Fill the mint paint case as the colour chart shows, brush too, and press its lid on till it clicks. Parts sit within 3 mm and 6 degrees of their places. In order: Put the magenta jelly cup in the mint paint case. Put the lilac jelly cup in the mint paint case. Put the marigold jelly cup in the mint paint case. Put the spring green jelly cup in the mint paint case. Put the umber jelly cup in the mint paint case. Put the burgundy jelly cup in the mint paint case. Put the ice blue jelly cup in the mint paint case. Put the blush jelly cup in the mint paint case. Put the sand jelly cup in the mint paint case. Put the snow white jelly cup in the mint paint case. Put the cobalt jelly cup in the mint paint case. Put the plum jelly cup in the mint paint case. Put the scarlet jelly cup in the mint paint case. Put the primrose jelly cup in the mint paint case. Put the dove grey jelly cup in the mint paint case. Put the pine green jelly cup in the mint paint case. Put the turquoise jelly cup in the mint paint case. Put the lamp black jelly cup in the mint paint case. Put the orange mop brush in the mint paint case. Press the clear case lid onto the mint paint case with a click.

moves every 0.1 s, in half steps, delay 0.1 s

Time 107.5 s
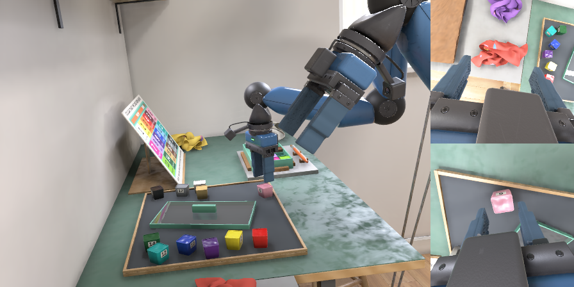C515 R525600518500600500541500409048e603551502 L525538391436577495493500600094e618550397

R502528499
R500522500
R500514500
R500506500
hold
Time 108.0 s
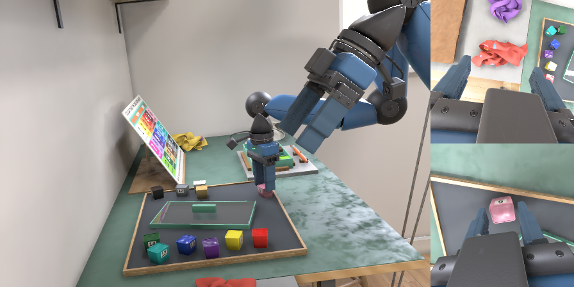C515 R525606518500600500541500409048e604551502 L525538391436577495493500600094e618550397

hold
R500500500500500500483
hold
hold
hold
hold
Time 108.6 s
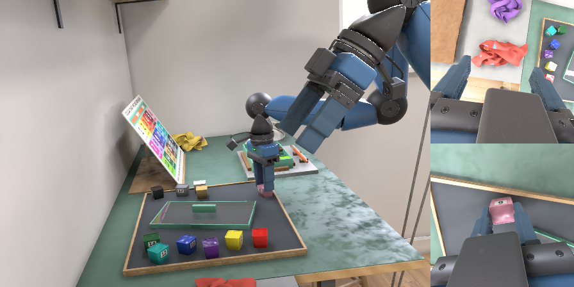C515 R525606518500600500541500409035e604551502 L525538391436577495493500600094e618550397

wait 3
R500480500500500500490
R502458503
R501444518
R502438538499502498500
R502450571499506498500
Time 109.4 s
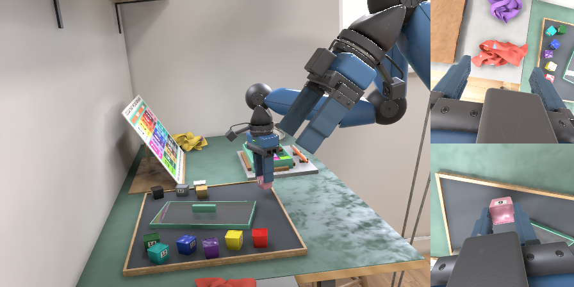C515 R526596521499600500541500409035e602551502 L525538391436577495493500600094e618550397

R503470596500510500500
R503486609502512499500
R503494612502512499500
R503498612502512499500
R503500612502514499500
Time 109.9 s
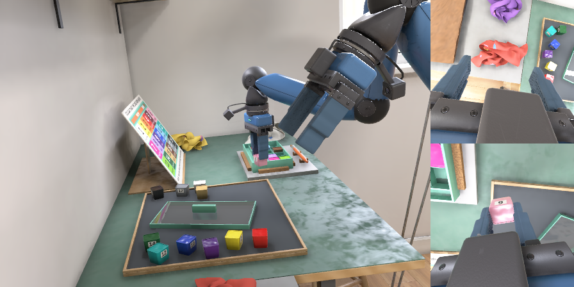C515 R526590548500600499532499405035e592550510 L525538391436577495493500600094e618550397

R503500612502514499500
R503500612503512501500
R504500614503512501500
R505500613502512499500
R503500612500512500500
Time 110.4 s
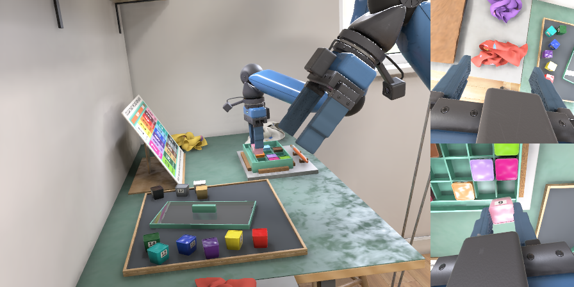C515 R527590579500600500520500402035e581545525 L525538391436577495493500600094e618550397

R503500612501514502500
R503498612503514501500
R503498609502512499500
R502502603502510499500
R501506590503506501500
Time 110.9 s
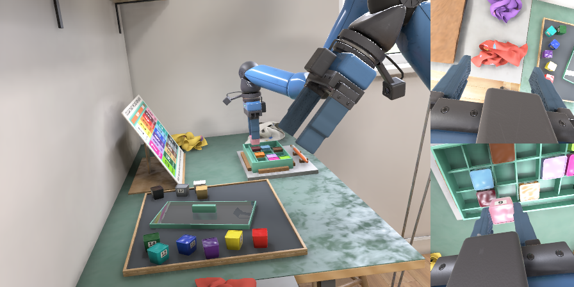C515 R528590610500600499508499400035e573533547 L525538391436577495493500600094e618550397

R500514560
R499520531
R500514512
hold
R499498498500502500500
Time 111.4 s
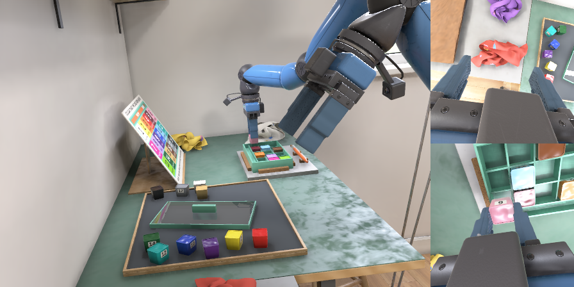C515 R528594621500600500506500400035e571527554 L525538391436577495493500600094e618550397

hold
hold
R500510500
R499520498501500502500
R499524498
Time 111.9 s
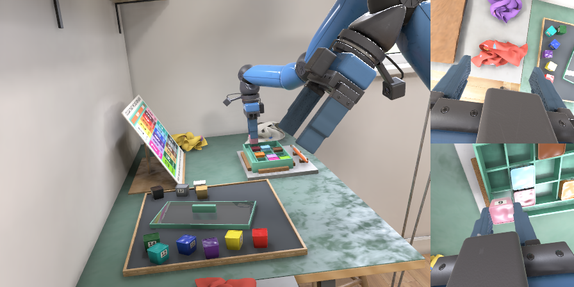C515 R528595621500600500505500400035e571527554 L525538391436577495493500600094e618550397

R500524500
R500520500
R500514500500500500510
R500506500498500501506
R500500500
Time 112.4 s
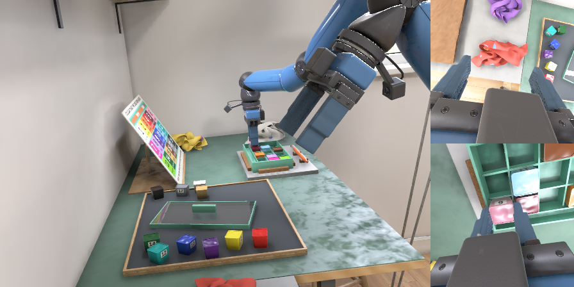C515 R528601621499600500505500400035e570526555 L525538391436577495493500600094e618550397

hold
hold
hold
R500484500
R499466494502498499500
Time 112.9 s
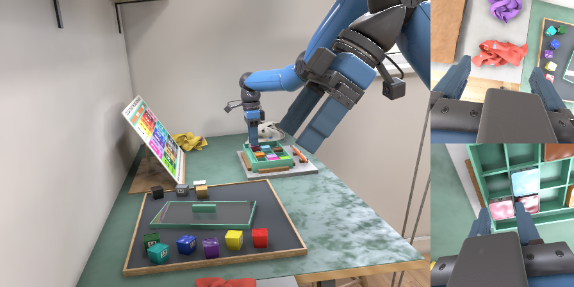C515 R528600621499600500505500400041e570527555 L525538391436577495493500600094e618550397

R487458473502494499500
R474460448500486500503
R465474432498476501500
R461490425500468500500
R461498425499464498500
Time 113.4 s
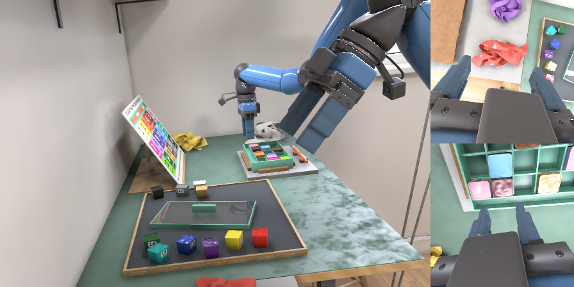C515 R521591607499600501522501403044e571534544 L525538391436577495493500600094e618550397

R465500428499464498500
R463500429498464501500
R464500431498464501500
R466500430500464500500
R466500430500464500500
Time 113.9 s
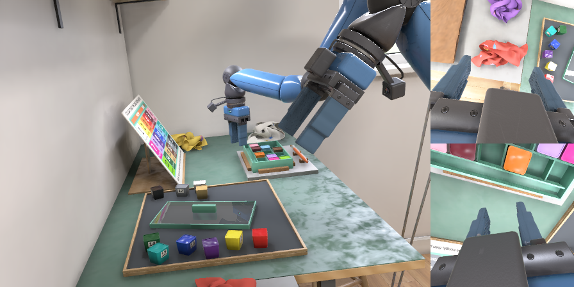C515 R511591587499600500555501416044e570539533 L525538391436577495493500600094e618550397

R464500431499464498500
R464500431499464498500
R464500431498464501500
R464500431498464501500
R464498431500464500500
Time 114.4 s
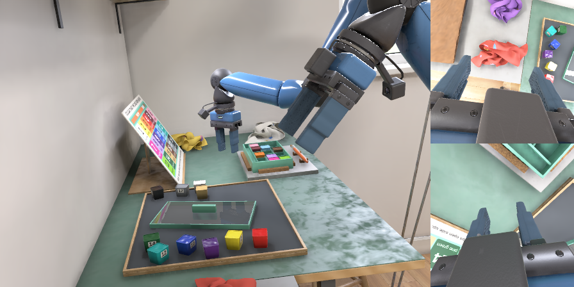C515 R501591568500600500580500440044e568541525 L525538391436577495493500600094e618550397

R466500430500464500500
R463500429500464500500
R464500431500466500500
R464498431498466501500
R464500431498464501500
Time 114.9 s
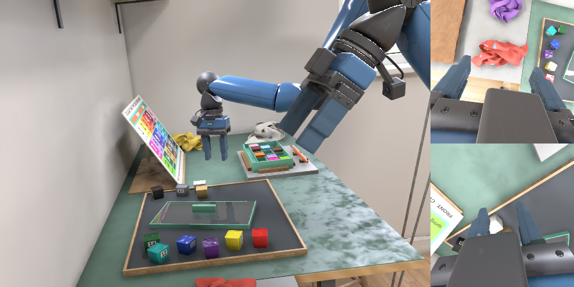C515 R491591548500600500596500471044e564541518 L525538391436577495493500600094e618550397

R463500429500464500500
R464504426500466500500
R463514429500472500500
R468524438500480500500
R480528461498488501500
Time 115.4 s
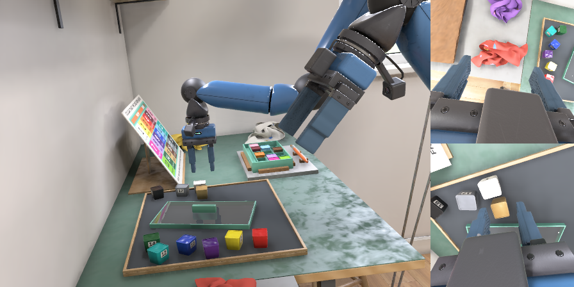C515 R481595528500600501600500500044e559539511 L525538391436577495493500600094e618550397

R490526483
R497514495
hold
hold
hold
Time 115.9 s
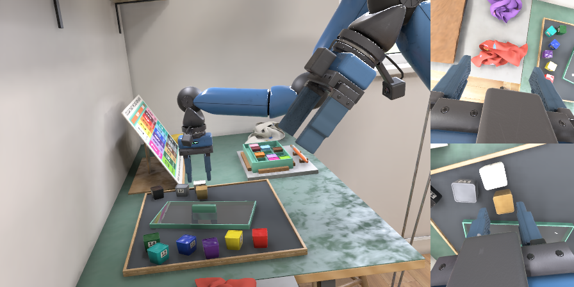C515 R480598526500600500600500502044e558539511 L525538391436577495493500600094e618550397

R503510501
R505520501
R505526501
R503526501
R500522500
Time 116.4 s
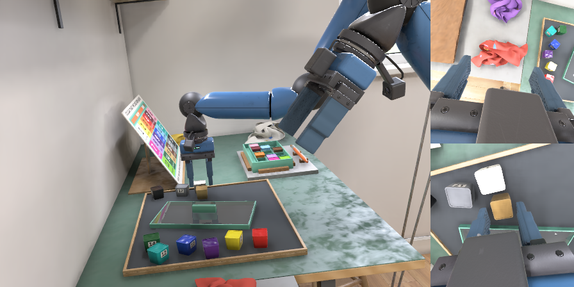C515 R481604526500600500600500501044e559539511 L525538391436577495493500600094e618550397

R500514500
R500506500
R500502500
hold
R500498500500500500483
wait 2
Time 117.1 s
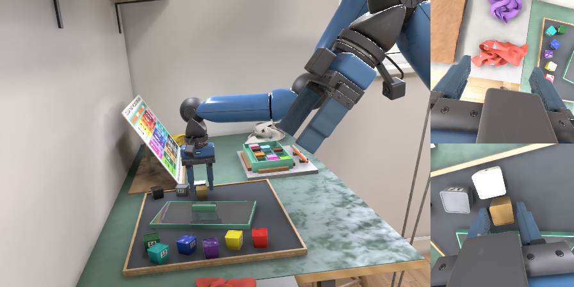C515 R480606526500600500600500501044e558539511 L525538391436577495493500600094e618550397

hold
hold
hold
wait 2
R500484500500500500490
R503464501
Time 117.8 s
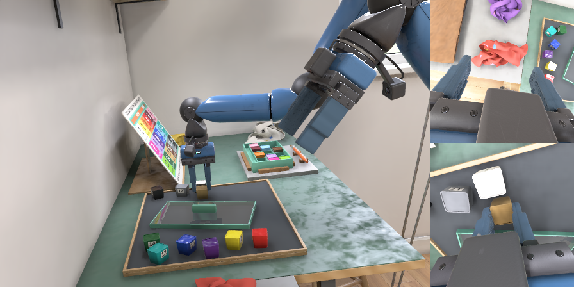C515 R480605526500600500600500501032e559539511 L525538391436577495493500600094e618550397

R510448508
R522440522
R542450540
R561466557
R572482567502498499500
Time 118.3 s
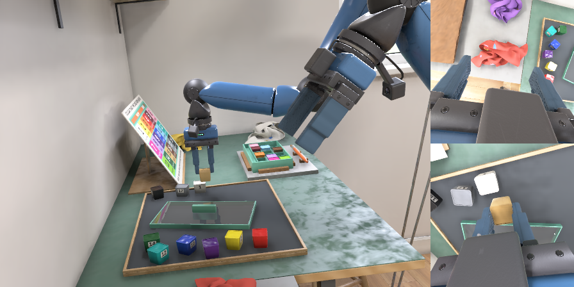C515 R487592533499600500600501502031e566542513 L525538391436577495493500600094e618550397

R575492572
R575498572
R575500572499498498500
R575500572
R576500571
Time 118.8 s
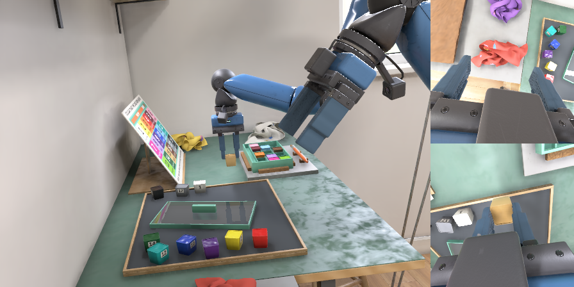C515 R508590553500600499600500503031e578547516 L525538391436577495493500600094e618550397

R576500571
R575500572502498499500
R575500572
R575500572
R575500572
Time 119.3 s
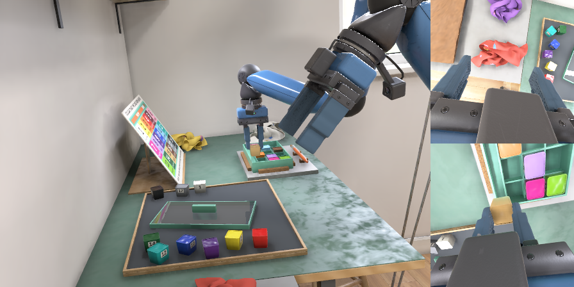C515 R528590573500600500600500504031e586548520 L525538391436577495493500600094e618550397

R574500571502498499500
R565502564
R556506556
R537514536
R520518518
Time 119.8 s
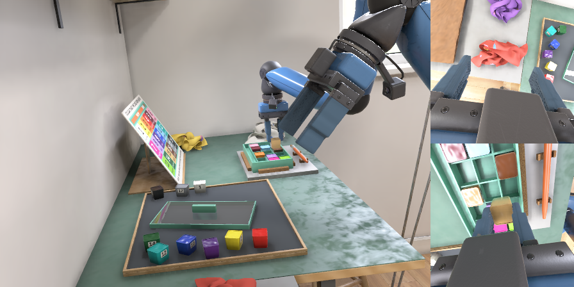C515 R546591590500600500600500505031e589547525 L525538391436577495493500600094e618550397

R507512508
hold
hold
hold
R501508502498500501500
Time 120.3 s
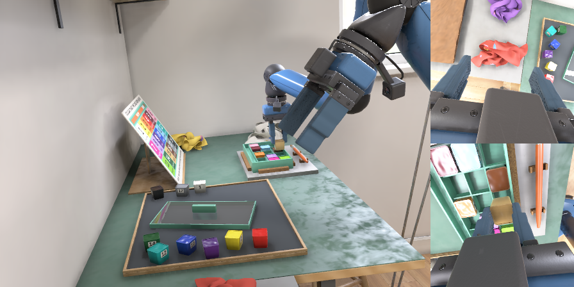C515 R548594592500600500600500505031e589547525 L525538391436577495493500600094e618550397

R502518503497498499500
R501524502
R500526500500500500500
R500522500
R500514500500500500510
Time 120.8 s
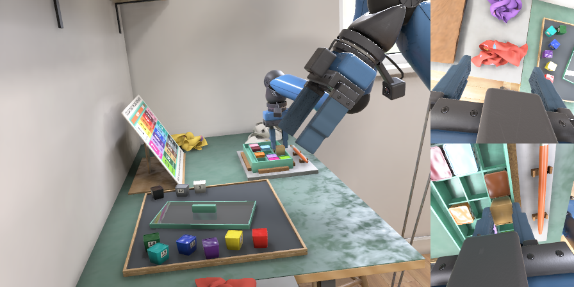C515 R548600592500600499600500506031e589547525 L525538391436577495493500600094e618550397

R500506500500500500507
hold
hold
hold
hold
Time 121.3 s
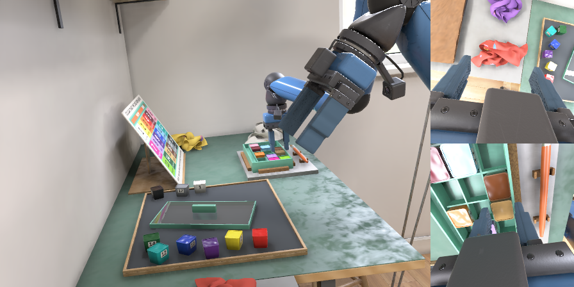C515 R548601592500600499600500506038e589547525 L525538391436577495493500600094e618550397

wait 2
R499484498
R495466496500498500500
R478460483500492500500
R459462469500484500506
R449474460500474500500
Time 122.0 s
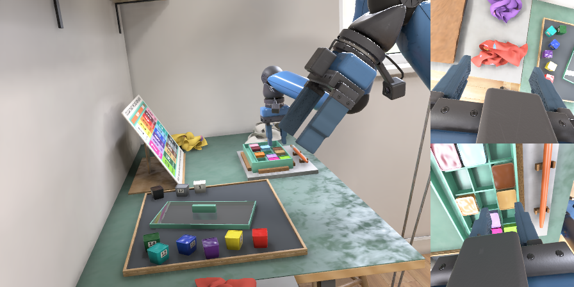C515 R543593589500600499599500512038e588547524 L525538391436577495493500600094e618550397

R446488460500466500500
R448496459500464500500
R449498460498464501500
R449500460498464501500
R449500460500464500500
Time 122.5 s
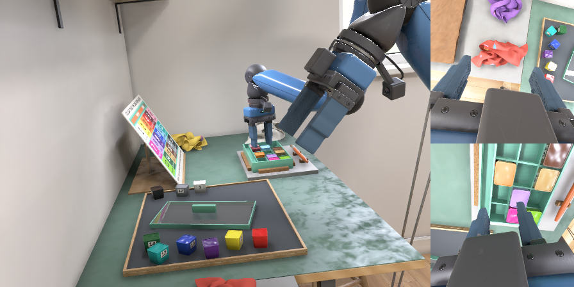C515 R528591577500600499589500545044e584547522 L525538391436577495493500600094e618550397

R450500462500464500500
R450500462500464500500
R449500460499464503500
R449500460499464503500
R450498462500464500500
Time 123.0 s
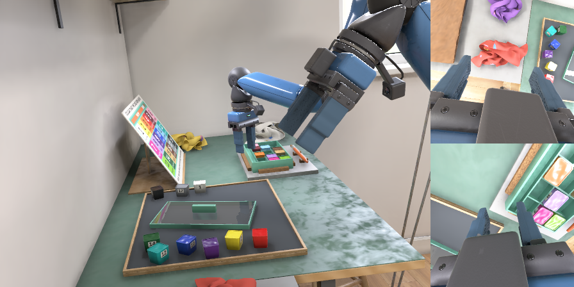C515 R514592566500600500568500573044e578546520 L525538391436577495493500600094e618550397

R450498462500464500500
R450500462500464500500
R447500461500464500500
R449500460498466501500
R449498460498466501500
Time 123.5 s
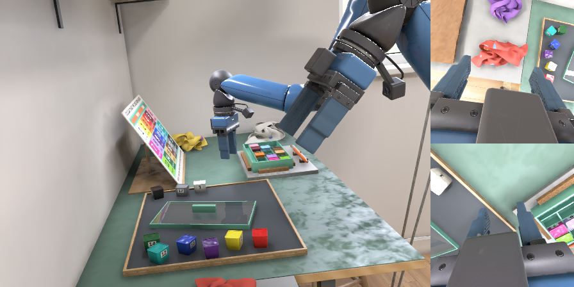C515 R500591555501600500539500592044e570543519 L525538391436577495493500600094e618550397

R450498462501464502500
R449498460501464502500
R449502460500464500500
R447504461498464501500
R447512461498470501500
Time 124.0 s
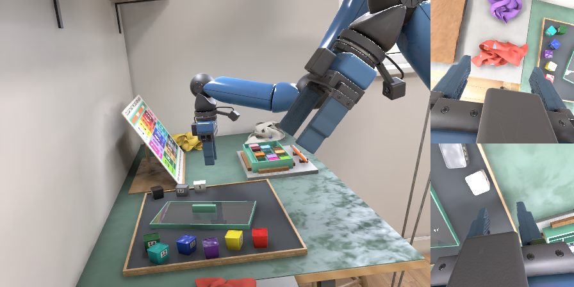C515 R485592544500600500505500600044e560539517 L525538391436577495493500600094e618550397

R450522462500478500500
R468528473501486502500
R486526487
R496514498
hold
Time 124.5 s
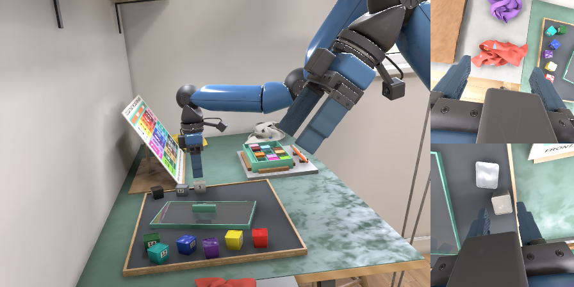C515 R478598538500600500494500600044e555536516 L525538391436577495493500600094e618550397

hold
hold
R502510499
R503520501
R503526501
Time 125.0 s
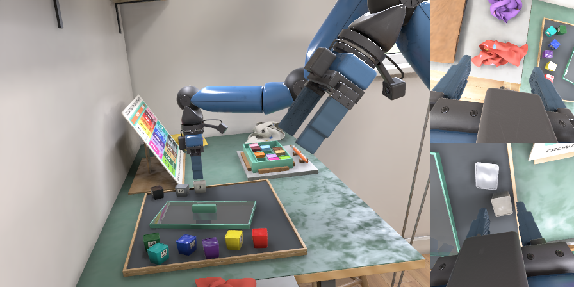C515 R478600538500600500494500600044e555536516 L525538391436577495493500600094e618550397

R503526501
R502522499
R500516500
hold
hold
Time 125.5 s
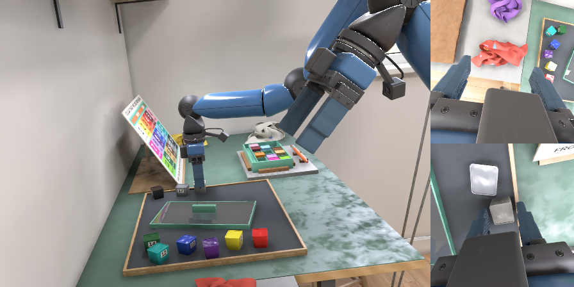C515 R478606538500600500494500600044e555536516 L525538391436577495493500600094e618550397

R500500500500498500483
hold
hold
hold
hold
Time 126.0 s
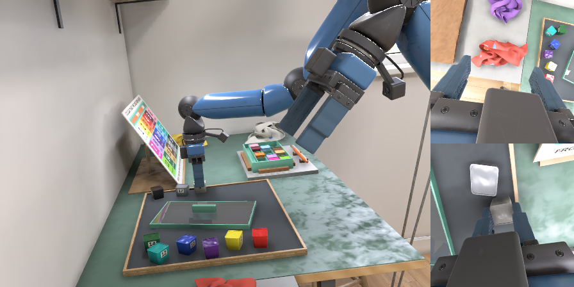C515 R478606538500600500493500600032e554536516 L525538391436577495493500600094e618550397

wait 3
R500482500500500500490
R503464501500502500500
R510450506499506498500
R518446511499512498500
R528456516500522500500
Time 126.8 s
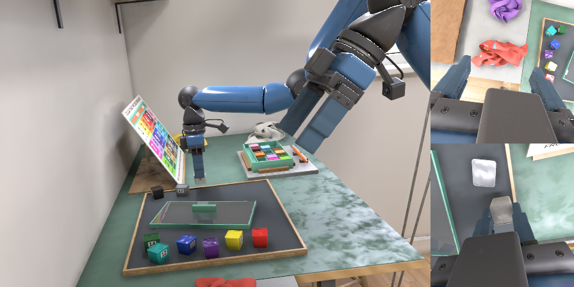C515 R480596539500600500498500600032e557537516 L525538391436577495493500600094e618550397

R535470521500532500500
R537480524500536500500
R539488523499536498500
R539492523499536498500
R539494523500536500500
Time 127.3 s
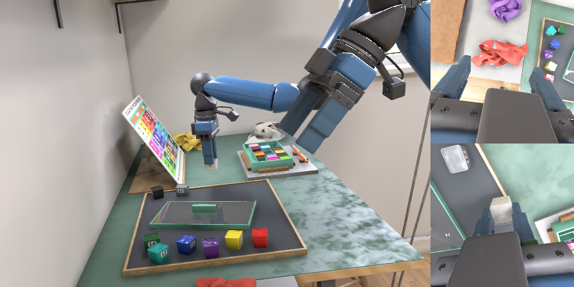C515 R490591546500600500531500595031e564541517 L525538391436577495493500600094e618550397

R539496523500536500500
R540498525500536500500
R540500525502536499500
R539500523502536499500
R539500523500536500500
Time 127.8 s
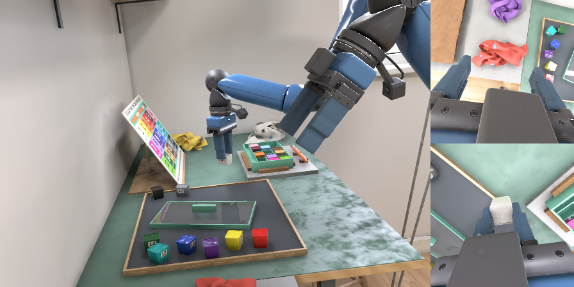C515 R501590553500600500562500579031e572544517 L525538391436577495493500600094e618550397

R539498523500536500500
R539500523500536500500
R539500523500534500500
R540500525499534498500
R540498525500536500500
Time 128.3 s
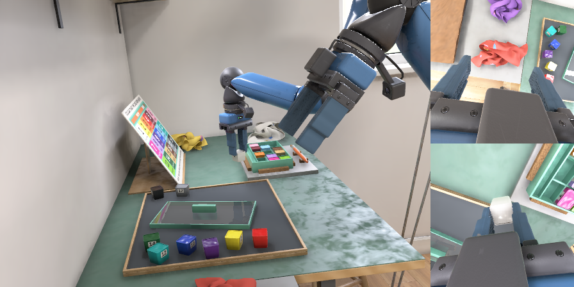C515 R512590560500600500585500553031e579547518 L525538391436577495493500600094e618550397

R539498523500536500500
R539500523500536500500
R540500525500536500500
R540500525502536499500
R543502526501532497500
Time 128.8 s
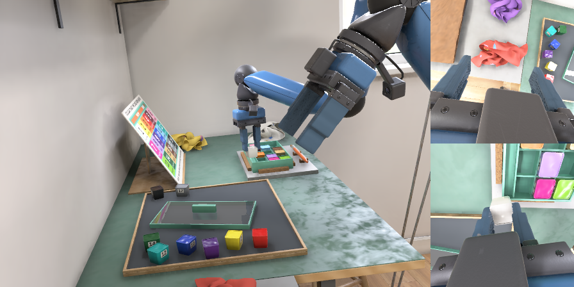C515 R523590566500600500598500520031e584548517 L525538391436577495493500600094e618550397

R543506526500526500500
R532514519500518500500
R520520511
R508512507500502500500
hold
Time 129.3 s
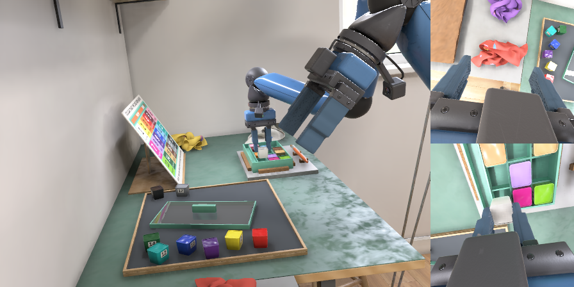C515 R531594571500600500600500506031e588549517 L525538391436577495493500600094e618550397

R500500500
hold
hold
R499510498
R499520498
R500526500
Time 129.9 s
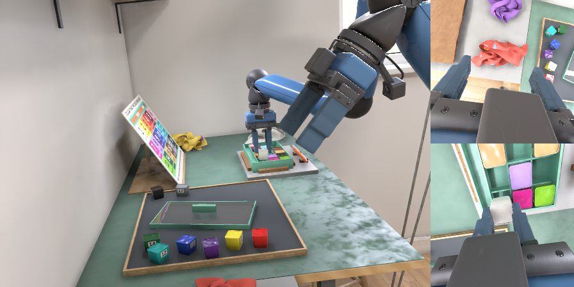C515 R531596571500600500600500506031e588549517 L525538391436577495493500600094e618550397

R500526500
R502522499
R500516500500500500510
R500508500500500500507
hold
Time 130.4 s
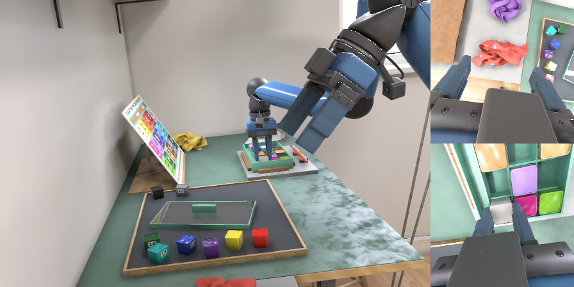C515 R531601571500600500600500506031e588549516 L525538391436577495493500600094e618550397

hold
hold
hold
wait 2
R501482497
R499466494
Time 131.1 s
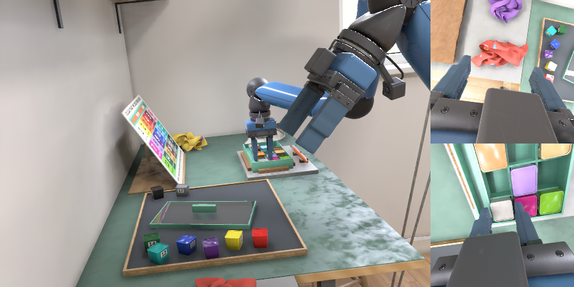C515 R531600571500600500600500506038e589549516 L525538391436577495493500600094e618550397

R487458473500496500500
R474460448499494498509
R466474425499488498500
R459488410500482500500
R454496406500478500500
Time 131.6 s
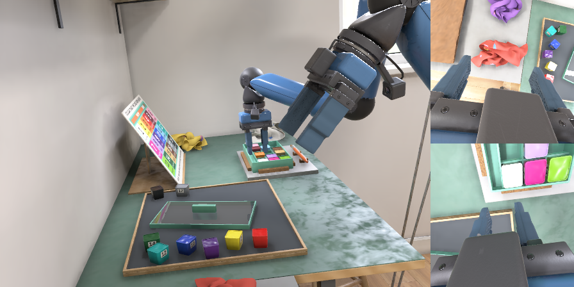C515 R523592555500600500599500515038e588550512 L525538391436577495493500600094e618550397

R454498406498476501500
R456500405498476501500
R456500405500476500500
R454500406500476500500
R453500404498474501500
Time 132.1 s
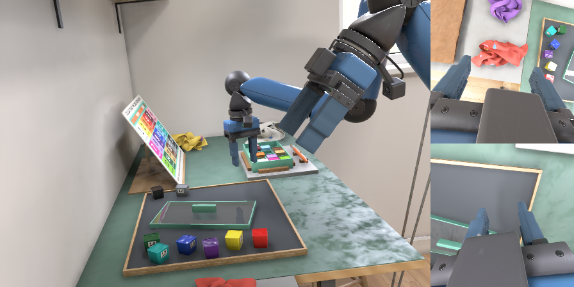C515 R511591529500600501593499538047e586550507 L525538391436577495493500600094e618550397

R453500404498474501500
R454500406498476501500
R454500406498476501500
R452500405498476501500
R453500404498476501500
